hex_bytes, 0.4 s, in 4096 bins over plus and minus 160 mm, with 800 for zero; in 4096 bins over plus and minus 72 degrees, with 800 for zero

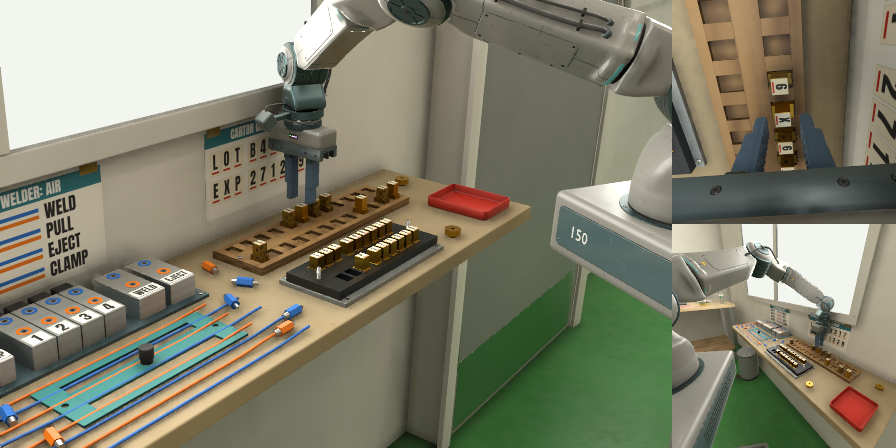R -43 507 1396, 0 100 0, -80 0 59, 29. Base. Camera 1329, 1 37 93, 100 -3 0

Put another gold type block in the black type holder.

7F67F4907800800800BC7800800800
